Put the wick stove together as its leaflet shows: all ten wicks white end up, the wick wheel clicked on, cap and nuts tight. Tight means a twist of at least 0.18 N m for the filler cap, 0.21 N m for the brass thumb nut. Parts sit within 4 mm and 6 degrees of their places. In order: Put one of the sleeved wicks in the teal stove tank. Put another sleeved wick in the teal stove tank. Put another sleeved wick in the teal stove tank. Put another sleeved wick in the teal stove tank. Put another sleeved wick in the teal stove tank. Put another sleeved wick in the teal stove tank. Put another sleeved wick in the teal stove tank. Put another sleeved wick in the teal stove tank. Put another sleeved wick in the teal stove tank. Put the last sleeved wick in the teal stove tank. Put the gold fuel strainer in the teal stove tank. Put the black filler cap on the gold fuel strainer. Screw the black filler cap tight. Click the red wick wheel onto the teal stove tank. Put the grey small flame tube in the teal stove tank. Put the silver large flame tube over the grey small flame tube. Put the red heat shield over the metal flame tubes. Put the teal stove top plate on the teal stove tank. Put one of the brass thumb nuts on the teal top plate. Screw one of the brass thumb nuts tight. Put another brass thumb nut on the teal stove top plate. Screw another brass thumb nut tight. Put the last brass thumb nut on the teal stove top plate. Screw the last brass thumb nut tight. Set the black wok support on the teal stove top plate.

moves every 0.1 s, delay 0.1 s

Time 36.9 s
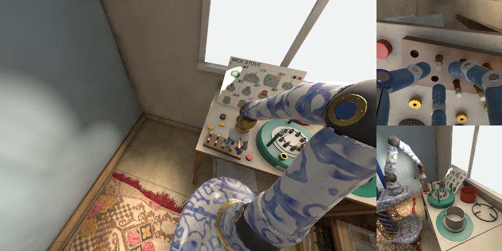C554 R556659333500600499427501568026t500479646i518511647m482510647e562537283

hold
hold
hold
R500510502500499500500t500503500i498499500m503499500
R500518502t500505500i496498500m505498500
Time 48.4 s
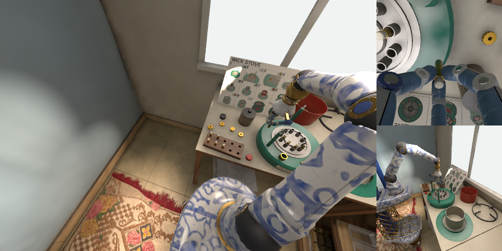C554 R610641356499600500426499567006t500488646i510506646m490505646e586548287

R532501490
R524506493
R513510496
R503511500
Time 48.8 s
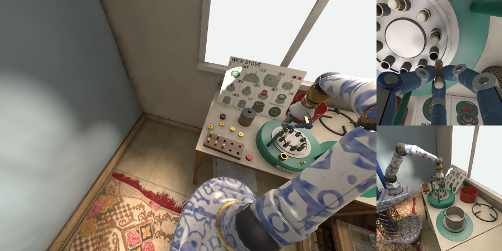C554 R623641351500600500426500567006t500488646i510506646m490505646e590550286

R500507502
hold
hold
hold
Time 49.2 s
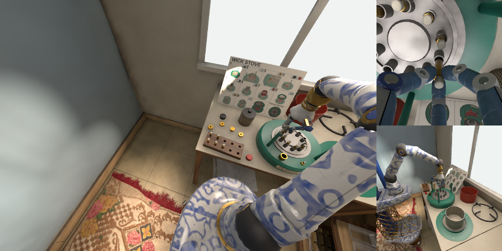C554 R623643351500600500426500567006t500488646i510506646m490505646e591551286

R499502502i487491492m513494492
R499503502
R500505501
R500506501
R500506501
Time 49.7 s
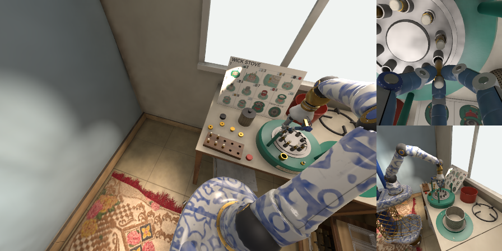C554 R623645351500600500426500567006t500488646i510505646m491505646e591551287

R500506502
R500506502
R500506502
R500506501
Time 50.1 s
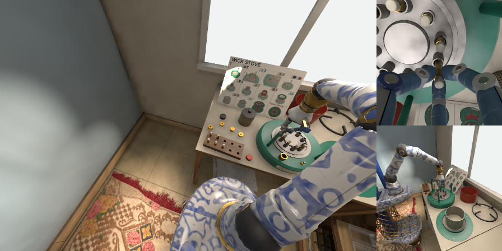C554 R623646351500600500426500567006t500488646i510505646m491505646e591552287

R500506501
R501506501
R501506502
R500506502
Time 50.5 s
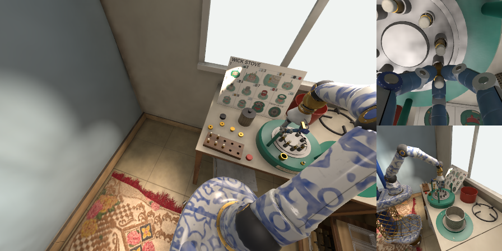C554 R623648351500600500426500567006t500488646i510505646m491505646e592552288

R500506502
R500506501
R500506501
R500505502
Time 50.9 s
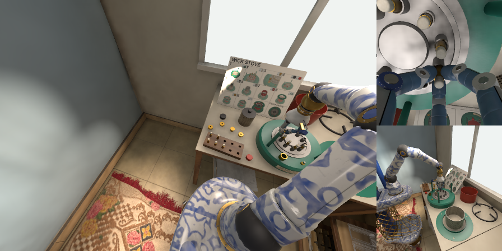C554 R623651351500600500426500567006t500488646i510505646m491505646e592553288

hold
hold
hold
Rt500505498i493496497m506497497
R500501501499500500500t500501500i499500500m501500500
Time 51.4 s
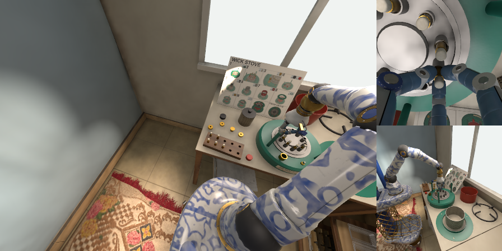C554 R623652351500600500426500567007t500488646i510505647m491505646e592553288

Rt500499500i501500500m499500500
R500500502t500498500i501501500m499501500
R500495502t500498499i502501499m498501499
R500487501t500497499i502501499m498501499
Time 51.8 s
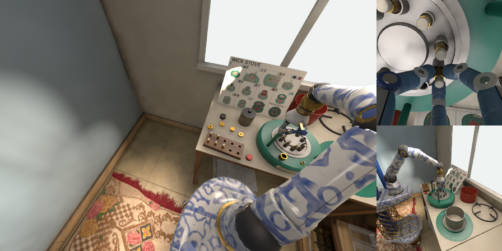C554 R623650351500600499426500567011t500485646i512507647m489506647e592553288

R499477501t500493500i506504500m493504500
R496469502t500495500
R486466504t500496501
R475466507500500500500
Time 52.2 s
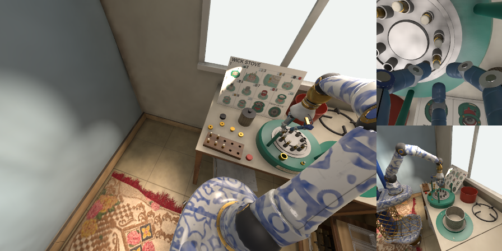C554 R620637352500600500426500567024t500480646i517510647m483509646e587548285

R464478510m499501500
R455493511e478484491
R452505511
R453512509
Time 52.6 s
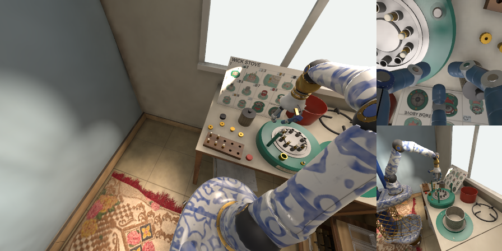C554 R601632355501600500426501567026t500479647i518510647m482510646e579543285

R452516505
R452516500
R453515495
R454515491
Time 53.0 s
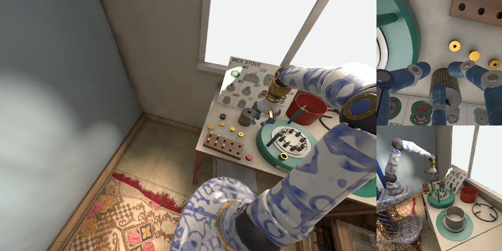C554 R582637355501600499426501567026t500479647i518510647m482510646e574541286

R454516486
R456516482
R458516479
R460518479
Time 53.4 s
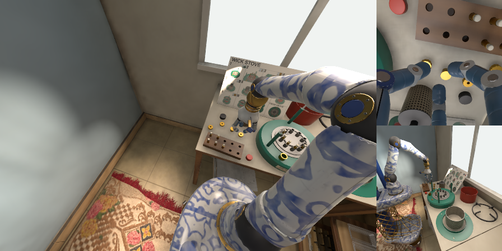C554 R562644347501600500426501568026t500479647i518510647m482510646e566538283

R464522481
R471524484
R480525490
R489524495
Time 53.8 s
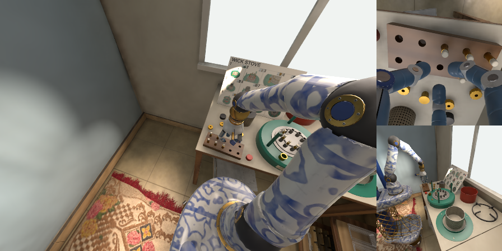C554 R547655338501600499426501568026t500479647i518510647m482510646e560537284

R495519499
R498513501
R500507502
hold
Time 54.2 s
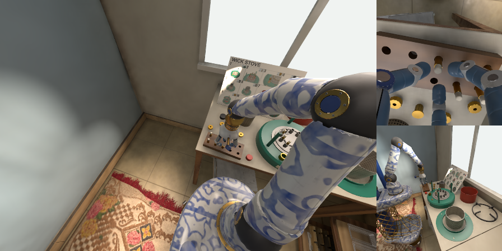C554 R546660337500600499426501568026t500479647i518510647m482510646e561539288

hold
hold
R500510501501500500500t500505500i495497500m504498500
R500517501
R500517501t500505500i495497500m504498500
